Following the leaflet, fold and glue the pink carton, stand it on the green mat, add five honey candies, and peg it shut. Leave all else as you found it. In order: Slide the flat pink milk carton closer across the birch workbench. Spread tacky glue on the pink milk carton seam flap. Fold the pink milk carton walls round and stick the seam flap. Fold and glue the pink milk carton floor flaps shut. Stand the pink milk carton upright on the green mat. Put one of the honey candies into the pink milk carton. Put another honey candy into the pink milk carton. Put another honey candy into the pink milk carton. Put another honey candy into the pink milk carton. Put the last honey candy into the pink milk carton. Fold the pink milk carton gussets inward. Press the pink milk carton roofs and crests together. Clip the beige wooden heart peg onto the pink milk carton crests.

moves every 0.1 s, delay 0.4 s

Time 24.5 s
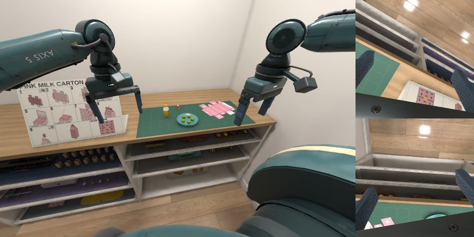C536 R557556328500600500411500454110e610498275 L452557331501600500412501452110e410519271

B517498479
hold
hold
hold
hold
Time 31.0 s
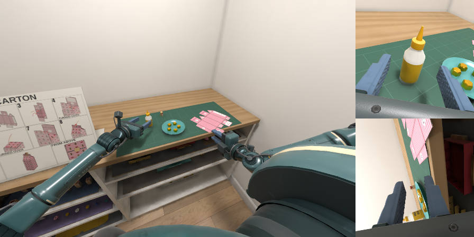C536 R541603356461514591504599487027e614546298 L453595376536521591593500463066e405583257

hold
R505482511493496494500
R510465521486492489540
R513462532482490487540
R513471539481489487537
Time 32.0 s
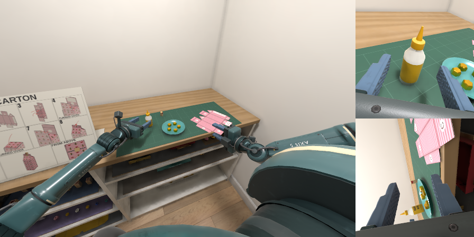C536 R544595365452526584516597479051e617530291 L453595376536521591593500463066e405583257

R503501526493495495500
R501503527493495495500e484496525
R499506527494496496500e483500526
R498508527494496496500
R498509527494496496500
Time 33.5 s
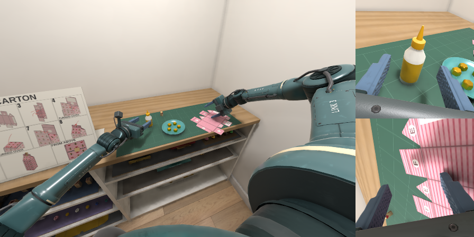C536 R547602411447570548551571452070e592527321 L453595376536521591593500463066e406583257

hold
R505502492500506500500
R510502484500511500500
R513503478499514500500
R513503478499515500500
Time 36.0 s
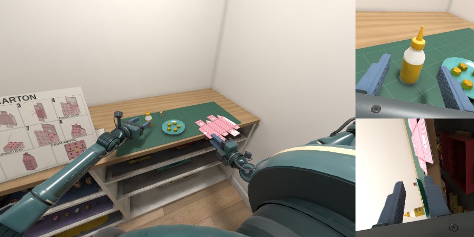C536 R541606355462508592502600493028e614545298 L453595376536521591593500463066e405583257

R501500501500499500500 L501502503
R509500505500496500500 L507509516
R518502510499492500500 L513516529
R522502513499491500500 L515515532
R520502514500491500488 L510509527500500500465
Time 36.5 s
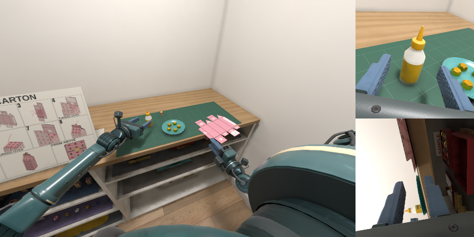C536 R540610354461499592499600501028e613557297 L453595376536521591593500463066e405583257

R514501515500493500500 L504503516
R507501516500496500500 L500500507
R499500518500498500500
R495500518500499500484
R496500512
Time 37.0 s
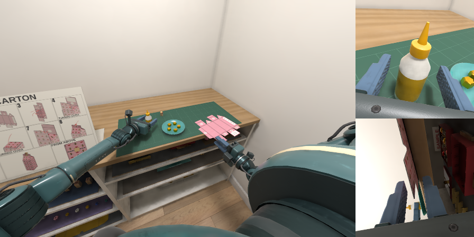C536 R548610359449499586499600500019e614548298 L458601389537521591593500462062e415574269

hold
hold
L500497500
L500486500
L500471500
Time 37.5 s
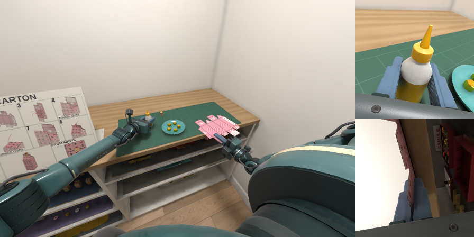C536 R548610367447499585498600500001e614549298 L458601390537521591593500463035e416571271

L499457499500499499500e489494497
R500498499 L498448498498499496500e486487498
R499484499 L493450493493498488500
R495468498500499499500 L486459488487497479500
R481463493501495499500 L479468483481495470500
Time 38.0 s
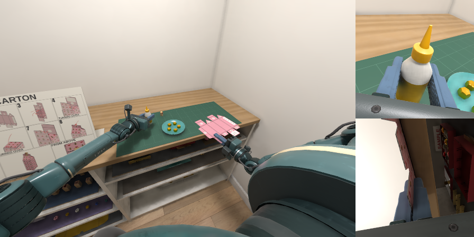C536 R548610367447499585498600500000e614549298 L458593390537521591593499463035e414570271

R467468486500491500500 L476474479476494464500
R454473481500487501500 L475477478474492462500
R446476477500485500500 L474477478474491462500e480493487
R443478474501484500500 L474477478473490462500e481490488
R443478474501483500500 L474477478472489463500
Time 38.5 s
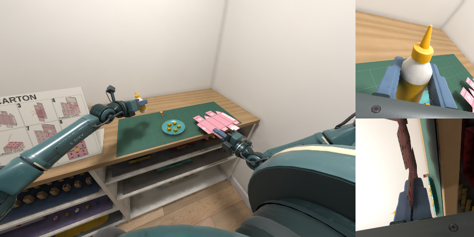C536 R541597364441499581499600500000e614538298 L450570383540529587585453476035e402564266

R443478474500483500500 L474477478471488464500
R443477474500484500500 L474477478470487465500
R443478473500483501500 L474477478469486466500
R443478473500482501500 L474477478469485467500
R444477474500481500500 L473477478469484468500
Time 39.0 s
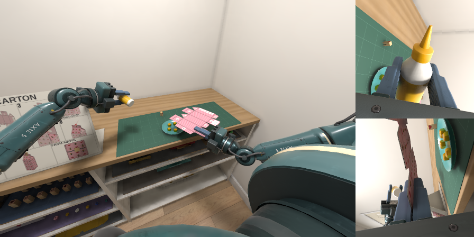C536 R515586352423499564499600501000e614541299 L438560373547539579541411519035e394561261

R445476474500480500500 L473476478468483469500
R447476473501479500500 L475477478468482471500
R448477473501478500500 L476478479469482473500
R448476473500476500500 L475479479468482474500
R448476473500474500500 L474478479468482474500
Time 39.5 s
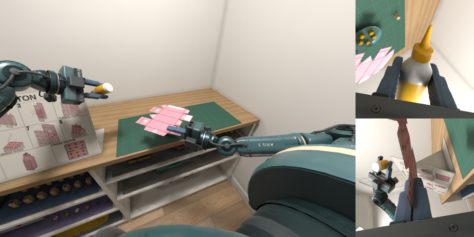C536 R483573337406499533499600500000e607562304 L423546360555550567471436571035e387550255

R448475472500473500500 L483484485477487482500
R449475472500472499500e441501534 L493493494490494492500
R449474472500472499500
R452475473500473500500
R467482481500481500500
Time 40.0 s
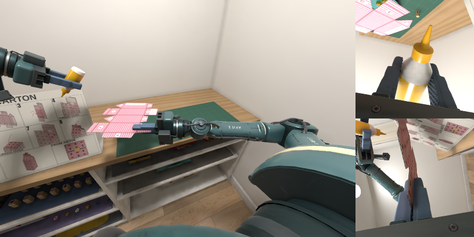C536 R459562323400498494498600501000e591565319 L411536350560557557433495574035e384541253

R487492492
R499499499
hold
hold
hold
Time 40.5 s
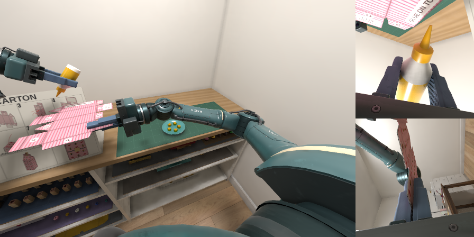C536 R437551311411499454499600501000e560566332 L411535349560557556431501573035e385539253

L500516501
L499531502501500501500
L501532504
L505520504
L512509506
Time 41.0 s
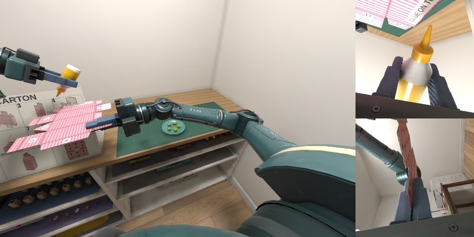C536 R437551311411499454499600501000e559566332 L411535349560557556432500573035e384539253

L515503508
L517500509
L517499509
L518500509
L517500509
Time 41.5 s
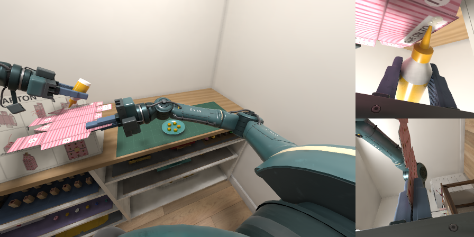C536 R437551311411499454499600501000e559566332 L414547352559557556432499573035e384546252

L518500509
L517499508
L518496507
L519493505
L525490500
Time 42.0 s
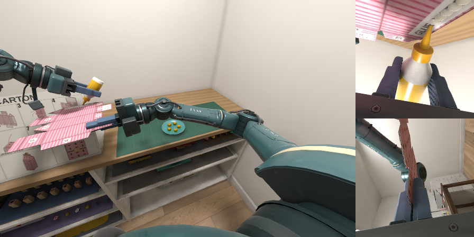C536 R437551311411499454499600501000e559566332 L423547356559557556432499573035e387545257

L530490495
L533495490
L531503489
L522510490
L512512491
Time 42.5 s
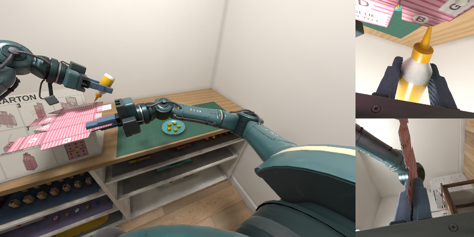C536 R437551311411499454499600501000e559566332 L434544359559557556432499573035e391544260

L507508490
L506503487
L507500486
L506499486
L505495488
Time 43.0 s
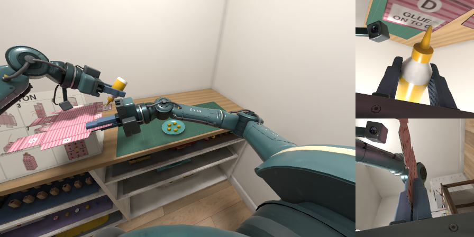C536 R437551311411499454499600501000e559566332 L446547354559557556431499573035e390546259

L501489491
L497478495
L493473499
L495480501
hold
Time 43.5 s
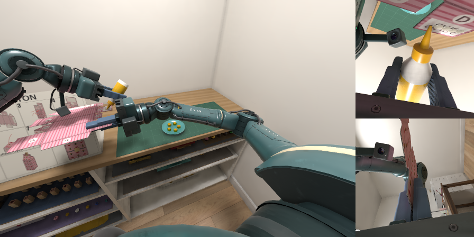C536 R437551311411499454499600501000e559566332 L449546347559557556431499573035e387546256

L500499500
hold
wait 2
R527500514
R553500528
R568500535
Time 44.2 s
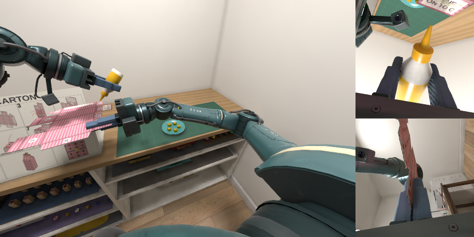C536 R437551311411499454499600501000e559566332 L447537346560557556432499573035e387542256

R567498533 L499499501502502502500
R562492531 L492494505513508511500
R558483529 L487488510526515522500
R550468525 L485487514533519528500
R543454522 L486491516533520529500
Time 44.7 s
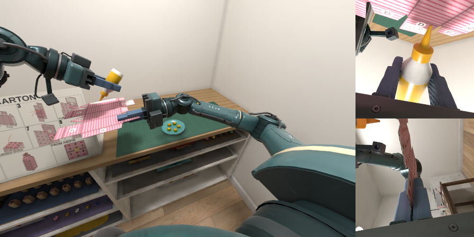C536 R461551324411499455499600501000e580566325 L447537347560557556432498574035e387542256

R536443519 L490501520533519530500
R531441516 L495511525533518531500
R519461510 L499521528532518532500
R507485504 L503528530531517533500
L506533530531515534500
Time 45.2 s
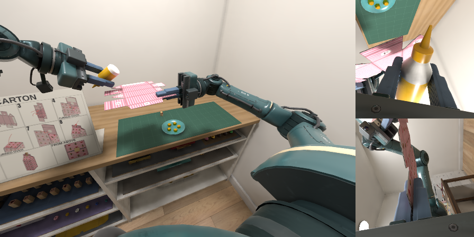C536 R484536335411499454499600501000e592559320 L440533353554552566467441574035e387541256

L509534529530514535500
L511537526529513537500
L514540525529513537500
L515544525528512537500
L518547524526510537500
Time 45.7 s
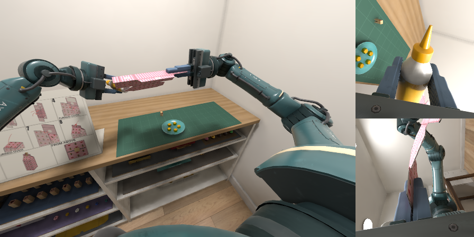C536 R491522339411499454499600501000e593553321 L442548369547541578538411524035e392552261

L521550524525508537500
L523553523523508536500
L521554522521507533500
L518552518518505528500
L511547511511503517500
